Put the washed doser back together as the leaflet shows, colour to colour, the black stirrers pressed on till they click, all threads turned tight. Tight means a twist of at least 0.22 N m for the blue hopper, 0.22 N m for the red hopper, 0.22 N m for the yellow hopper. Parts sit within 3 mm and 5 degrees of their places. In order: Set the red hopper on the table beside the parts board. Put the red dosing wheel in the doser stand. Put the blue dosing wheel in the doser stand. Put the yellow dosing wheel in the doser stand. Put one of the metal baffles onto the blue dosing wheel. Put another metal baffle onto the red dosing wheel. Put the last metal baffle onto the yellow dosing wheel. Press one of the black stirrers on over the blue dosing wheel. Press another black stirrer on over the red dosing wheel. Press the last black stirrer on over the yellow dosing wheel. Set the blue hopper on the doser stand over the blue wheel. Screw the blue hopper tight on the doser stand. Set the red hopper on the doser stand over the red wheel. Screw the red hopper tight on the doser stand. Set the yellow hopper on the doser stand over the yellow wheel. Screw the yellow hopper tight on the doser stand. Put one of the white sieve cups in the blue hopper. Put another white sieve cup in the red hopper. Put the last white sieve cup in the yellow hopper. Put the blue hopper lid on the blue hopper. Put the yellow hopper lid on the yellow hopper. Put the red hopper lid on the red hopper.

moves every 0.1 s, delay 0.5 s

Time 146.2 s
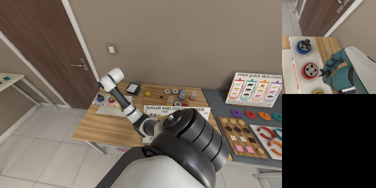C547 R445628376500600499438501579006t515536624i524556625m506558625r490543556l478541551e505622307 E451547

R500499499
hold
Rt499511496i499496499m500493497
hold
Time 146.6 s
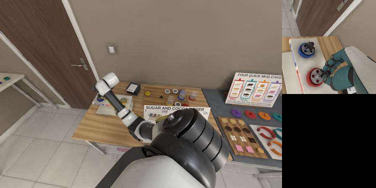C547 R439634377500600500442500581006t515536624i524556625m506558625r490543556l478541551e498622303 E451547

R500498498501501499500
R499499498501501496500
R498499498501500494500
R497498498501500495500
R498498498501500497500
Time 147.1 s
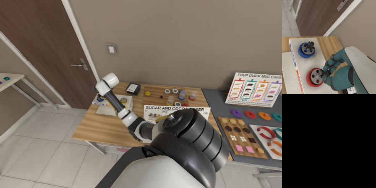C547 R439634377500600500442500581006t515536624i524556625m506558625r490543556l478541551e498622303 E451547

R500498499501500498500
hold
hold
R500498498
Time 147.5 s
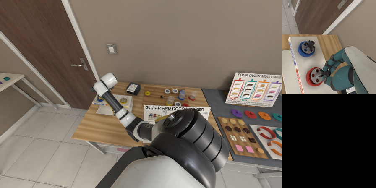C547 R439635377505600501442502582006t515536624i524556625m506558625r490543556l478541551e496622302 E451547

hold
hold
hold
R500498498
hold
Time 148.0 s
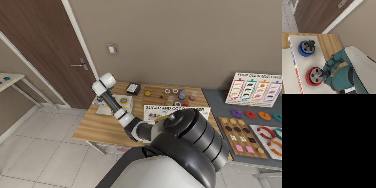C547 R439635377508600502442503582006t515536624i524556625m506558625r490543556l478541551e494621302 E451547

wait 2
R500500498
R500502499
R500504499
R500505499
R500505498
R500504498
R500504498
